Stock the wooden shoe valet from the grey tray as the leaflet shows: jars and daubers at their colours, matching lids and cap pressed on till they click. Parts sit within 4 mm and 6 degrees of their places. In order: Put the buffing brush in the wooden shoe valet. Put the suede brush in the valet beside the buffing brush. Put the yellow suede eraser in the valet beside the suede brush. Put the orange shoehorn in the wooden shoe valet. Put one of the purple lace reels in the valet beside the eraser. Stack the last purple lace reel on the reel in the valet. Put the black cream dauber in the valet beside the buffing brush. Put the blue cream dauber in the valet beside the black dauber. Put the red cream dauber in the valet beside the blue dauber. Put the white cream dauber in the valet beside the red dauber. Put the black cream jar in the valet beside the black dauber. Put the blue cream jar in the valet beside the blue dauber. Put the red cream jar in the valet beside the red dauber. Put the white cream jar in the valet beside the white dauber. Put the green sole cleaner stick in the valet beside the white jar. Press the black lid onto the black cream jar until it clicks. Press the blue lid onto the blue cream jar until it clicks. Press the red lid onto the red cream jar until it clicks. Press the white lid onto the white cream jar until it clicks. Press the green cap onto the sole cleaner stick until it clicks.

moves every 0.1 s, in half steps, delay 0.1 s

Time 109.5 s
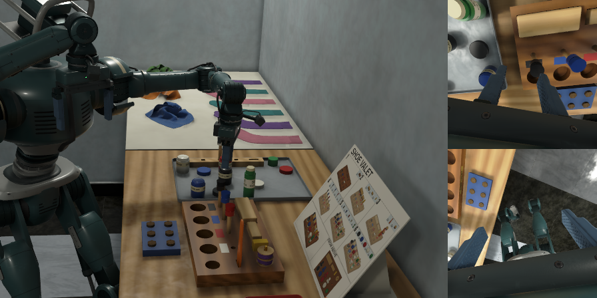C523 R428621558500600500425500434110e363596531 L513676636499600500479500402046e496632708

L497506611500508497500
L497504611500506497500
L497504611499506496500
L496506610499508496500
L496506610500508497500
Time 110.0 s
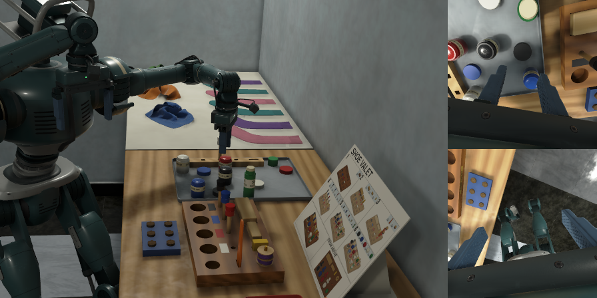C523 R428621558500600500425500434110e363596531 L512677665503600499473500404046e479633734

Re500498500 L498506610499506498500e415510564
L498508610498506497500e414514555
L497508608499506496500e412510549
L496510610500506497500e415510540
L496510610499508496500
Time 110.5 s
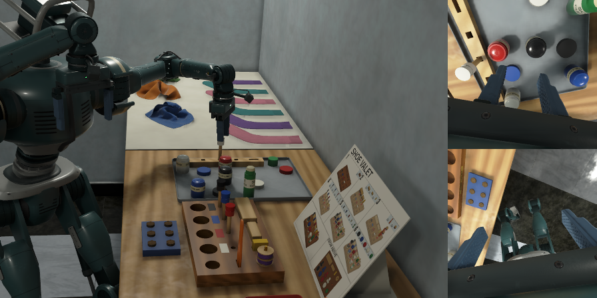C523 R428621558500600500425500434110e363596531 L511679695506600497467500406046e456635750

L499518600
L498526583500506497500
L498524556
L499512526
hold
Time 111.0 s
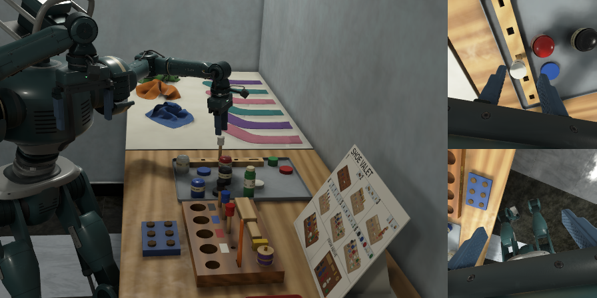C523 R428621558500600500425500434110e363595531 L510684718509600497462500408046e439637756

hold
L500516497
L500532500
L500542500e496510501
L500542500
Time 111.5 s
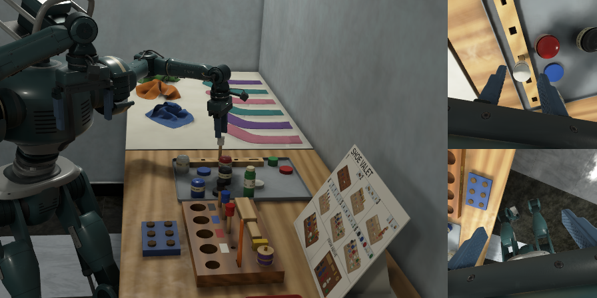C523 R428621558500600500425500434110e363595531 L510688719509600497462500408046e439636756

L502538499
L500532500
L500518500
L500506500
hold
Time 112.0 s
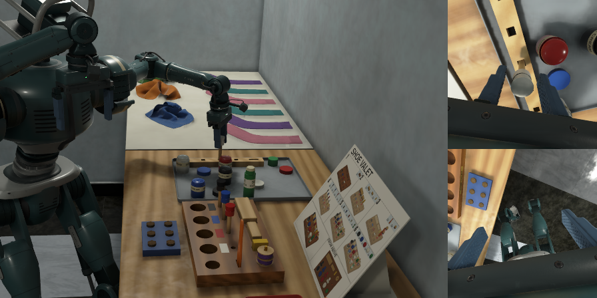C523 R428621558500600500425500434110e363595531 L511697719509600497462500408046e439637756

hold
L500500500500500500460
L500500500500500500460
L500500500500500500460
hold
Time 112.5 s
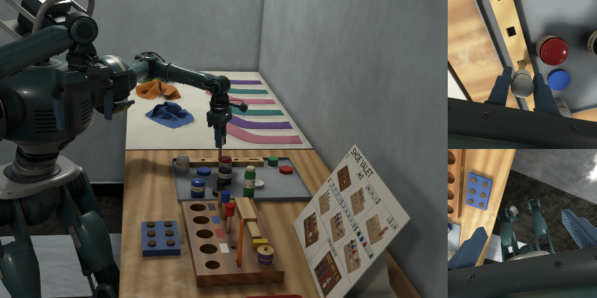C523 R428621558500600500425500434110e363595531 L511697719509600497462500408027e439637756

hold
hold
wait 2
L500470500
L500440497
L500420480500502500500e513498498
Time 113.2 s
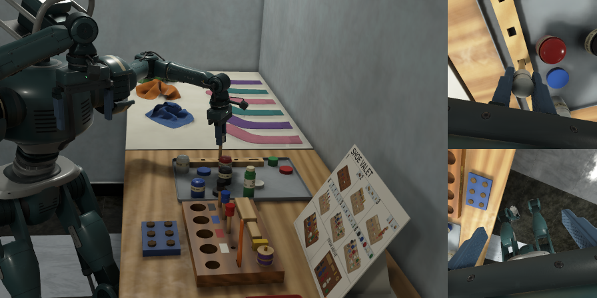C523 R428621558500600500425500434110e363595531 L511693719509600497462500408025e439637756

L501416457500504500500e530498493
L503424433500506500500e546498489
L505434415500508500500e565492480
L504448403498510501500e578494471
L506456399498510501500
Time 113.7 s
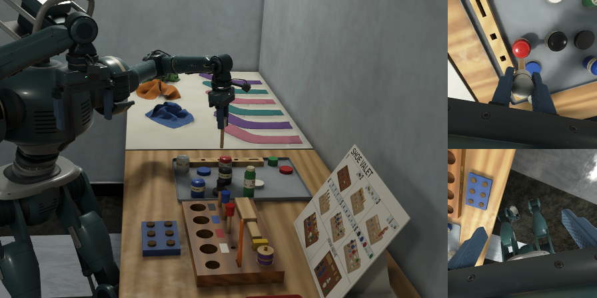C523 R428621558500600500425500434110e363595531 L511673703509600496457501410025e448636753

L505464398500510500500
L505468395500510500500
L507470394500510500500
L507472394500510500500
L504476393500512500500
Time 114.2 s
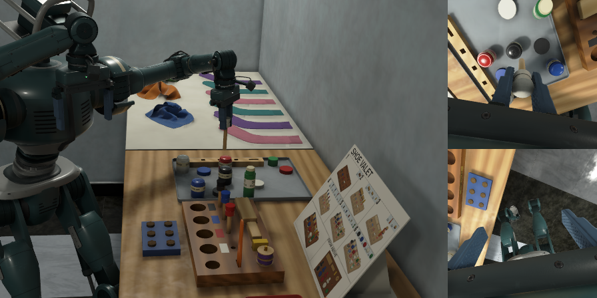C523 R428621558500600500425500434110e363595531 L513663675508600496449500414025e470633742

L504476393500512500500
L506478392498510501500
L506480392498510501500
L506482392499510498500
L506484392499510498500e543480407
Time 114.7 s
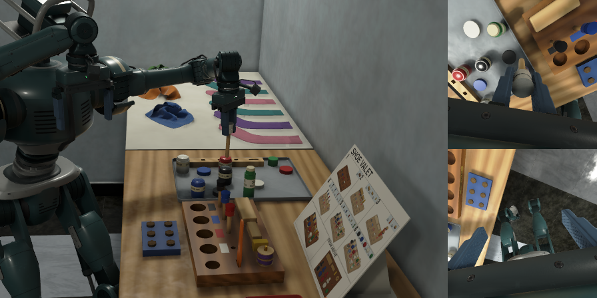C523 R428621558500600500425500434110e363595531 L514657647507600495440500420025e490630720

L506486392499510498500e537482404
L507486391499510498500e530484402
L506492389500512500500e523488399
L506498392500512500500e515484398
L506504392499510498500e507488401
